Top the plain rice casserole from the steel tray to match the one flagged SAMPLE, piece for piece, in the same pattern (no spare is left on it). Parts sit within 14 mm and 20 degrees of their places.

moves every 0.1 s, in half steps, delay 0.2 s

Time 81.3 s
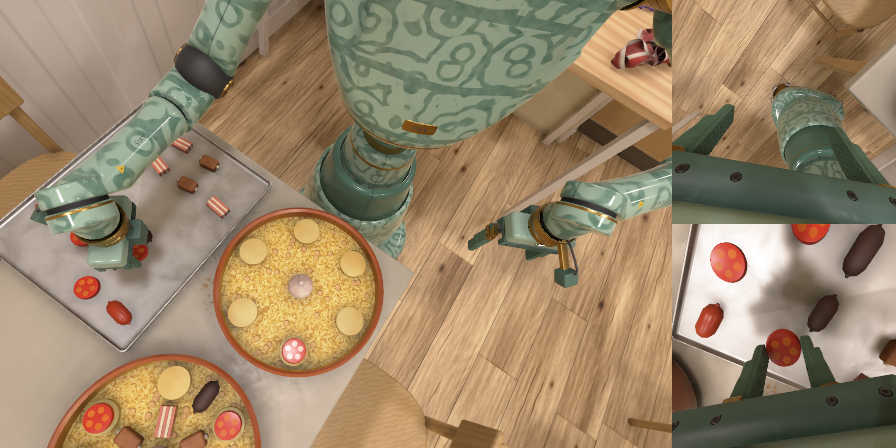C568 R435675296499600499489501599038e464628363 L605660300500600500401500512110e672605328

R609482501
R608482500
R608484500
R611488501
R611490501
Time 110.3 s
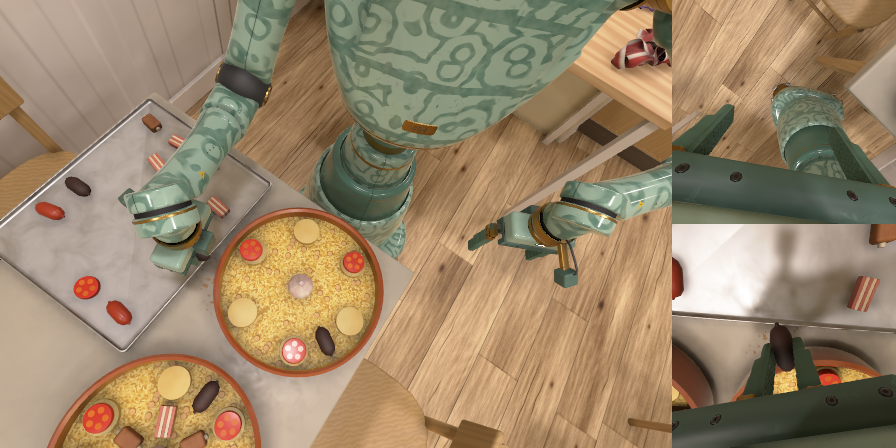C568 R462671294499600500526500597021e479634363 L605660300500600500401500512110e672605328

R574514468499476498500e537502477
R542512481498486499500
hold
R502498499
hold
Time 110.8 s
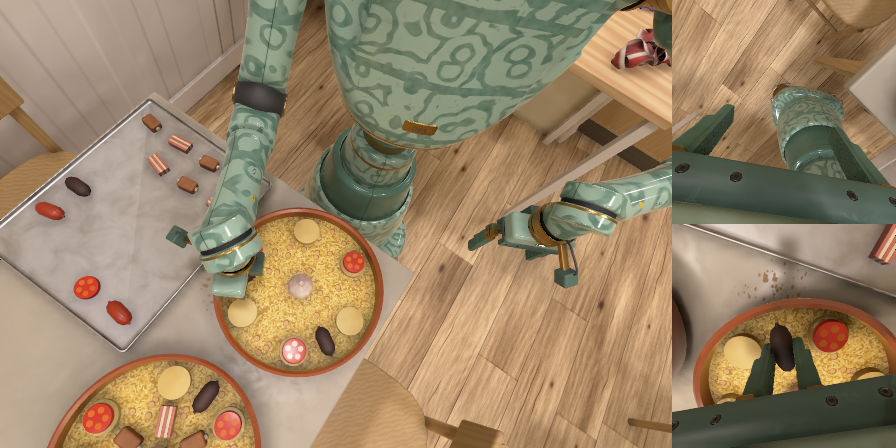C568 R481672286499600500508500600021e486634356 L605660300500600500401500512110e672605328

R500502500
R499522498
R499540496
R499540498
R500530500500500500500
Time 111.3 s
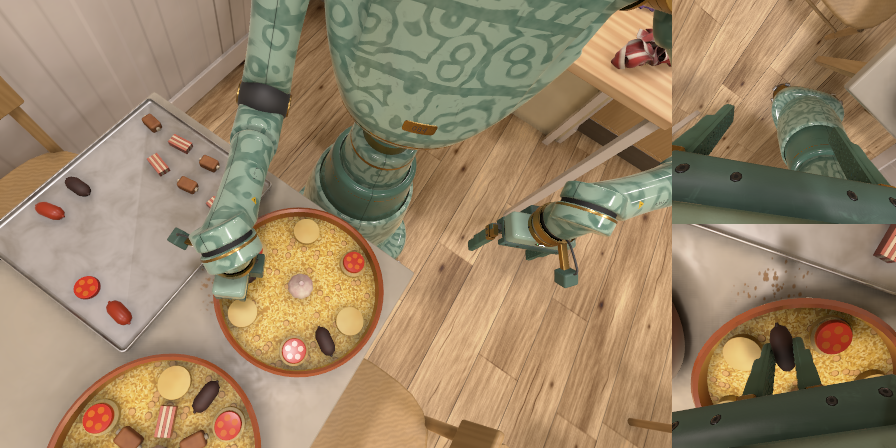C568 R480676286500600500508500600021e490634356 L605660300500600500401500512110e672605328

R501516502
hold
hold
hold
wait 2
R499500502
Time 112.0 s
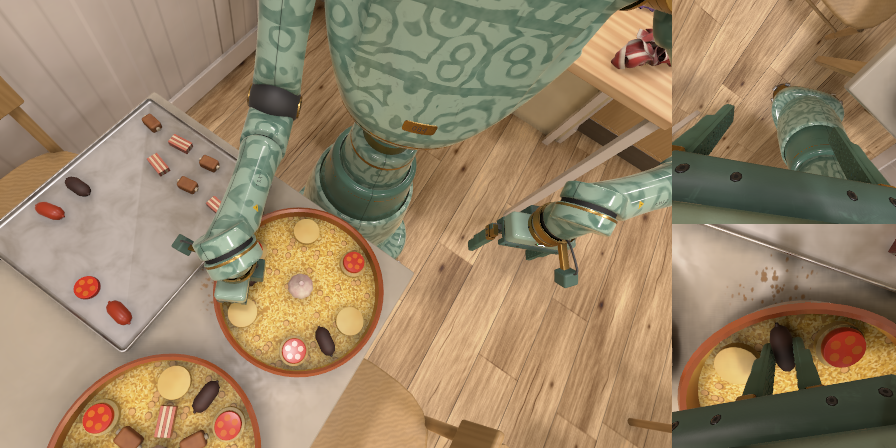C568 R480680286500600500508500600021e492635356 L605660300500600500401500512110e672605328

hold
hold
hold
R500500500500500500512
hold
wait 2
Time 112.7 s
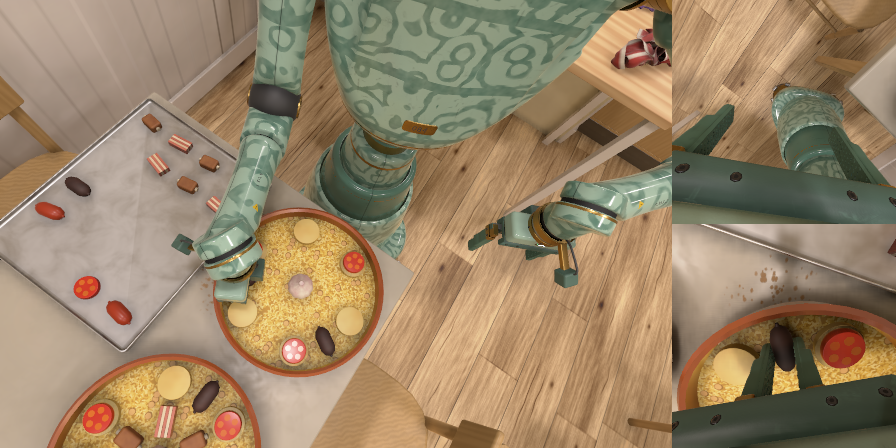C568 R480680286500600500508500600033e492635356 L605660300500600500401500512110e672605328

R500482500
R500452500
R480438510500502500500e443492504
R446446530500508500500
R417466545502514499500
